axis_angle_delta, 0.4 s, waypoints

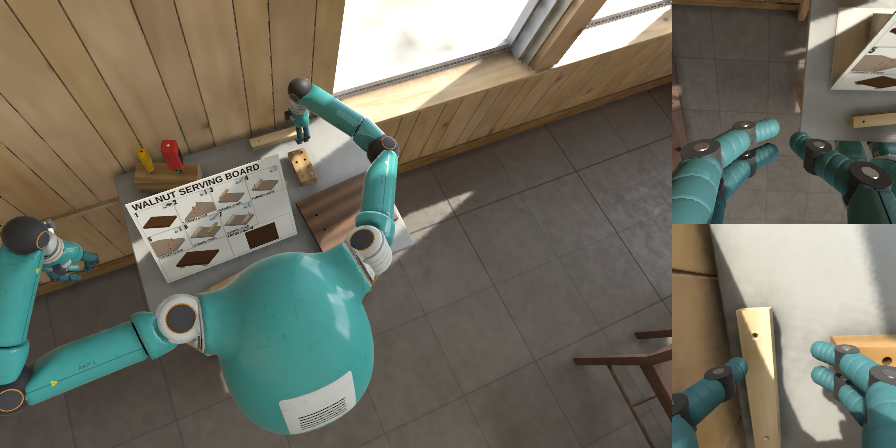R 625 -254 67, 7 -1 -100, -100 -1 -7, 52, tips 0 -39 145, 12 30 148, -12 31 147. L 281 413 308, 1 0 -100, 0 -100 0, 8, tips 0 13 146, 12 -12 147, -12 -12 147. Base. Camera -176 67 1359, 32 -22 -92, -38 -92 9

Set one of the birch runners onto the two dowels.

right gripper: 5.8; thumb: 0.0 -1.0 0.0; index: 0.0 -0.3 0.1; middle: 0.0 -0.3 0.1
left thumb: 0.0 0.0 0.1; index: 0.0 0.0 0.0; middle: 0.0 0.0 0.0
